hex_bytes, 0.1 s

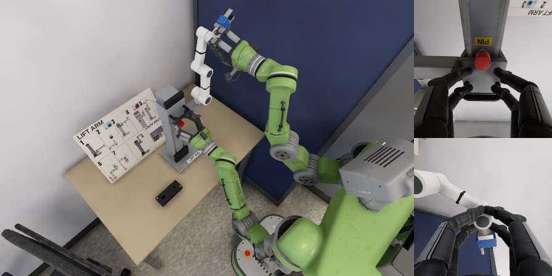R 36 453 672, -73 -1 68, -23 -93 -27, 0, tips 19 -3 143, 18 7 144, -18 17 146, -18 -15 146. L -87 750 590, -70 -26 66, -69 0 -73, 37, tips 19 26 146, 18 -27 146, -18 -27 147, -18 24 146. Base. Camera 1860, 2 83 55, 100 -2 0

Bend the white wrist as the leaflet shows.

78A7A47FE8027FE963FFF80080080080081080B8008008008007EF80F7FF7FC7FF800800800B53800800800800800800800800800800800800800800800
